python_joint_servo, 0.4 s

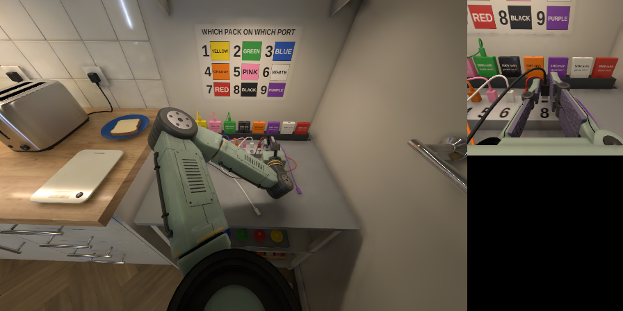R joints -30 107 121 131 0 -93 55, 781 -152 78, 100 -2 -7, -2 -100 1, 16. Torso joints 597. Base. Head 1 45. Camera 238 1 529, 71 1 -70, 1 -100 0
arm.servo_j([-0.529, 1.868, 2.111, 2.285, -0.005, -1.625, 0.958])
arm.gripper.move(0.016)
torso.move(0.597)
base.move(0.000, 0.000, 0.000)
head.move(0.010, 0.778)

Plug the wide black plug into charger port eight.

arm.servo_j([-0.531, 1.867, 2.110, 2.279, -0.006, -1.617, 0.957])
arm.gripper.move(0.000)
head.move(0.008, 0.778)
